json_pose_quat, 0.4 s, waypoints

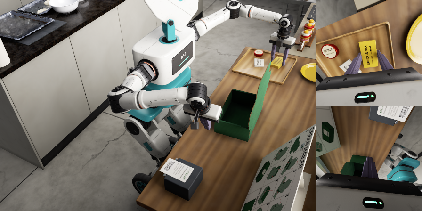R 448 -332 1020, -4 42 -91, -100 -9 0, 0. L 479 535 840, 0 0 -100, 99 -13 0, 58. Base. Camera 833 -1143 1869, -47 61 -63, 83 55 -8
{"right": {"position": [0.448, -0.332, 1.020], "rotation": [0.146, -0.722, 0.657, 0.161], "gripper": 0.000}, "left": {"position": [0.479, 0.535, 0.840], "rotation": [0.002, -0.751, -0.661, 0.001], "gripper": 0.058}, "base": [0.000, 0.000, 0.000]}

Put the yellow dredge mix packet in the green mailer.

{"right": {"position": [0.448, -0.332, 1.021]}, "left": {"position": [0.479, 0.535, 0.856], "rotation": [0.001, -0.750, -0.661, 0.001], "gripper": 0.054}}
